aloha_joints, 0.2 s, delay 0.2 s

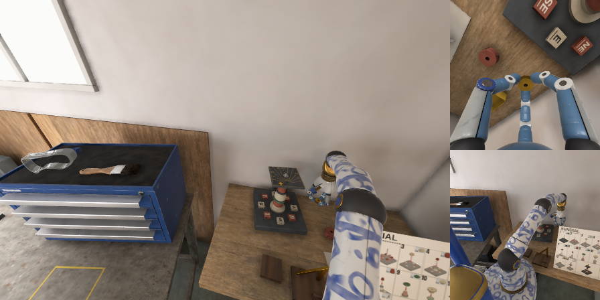R joints 18 56 9 51 -9 74 -25, 658 -161 134, -1 -2 -100, 97 24 -1, 22, tips 0 -17 146, 17 10 146, -17 11 146. Torso joints 575. Base. Camera 28 171 772, 82 19 -53, 23 -97 0
[0.319, 0.978, 0.149, 0.890, -0.149, 1.284, -0.434, 0.15, 0.000, -0.017, 0.146, 0.017, 0.010, 0.146, -0.017, 0.011, 0.146, 0.575, 0.000, 0.000, 0.000]

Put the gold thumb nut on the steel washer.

[0.352, 0.872, 0.293, 0.840, -0.252, 1.451, -1.145, 0.05, 0.000, -0.002, 0.139, 0.000, 0.000, 0.136, 0.001, 0.000, 0.136, 0.575, 0.000, 0.000, 0.000]
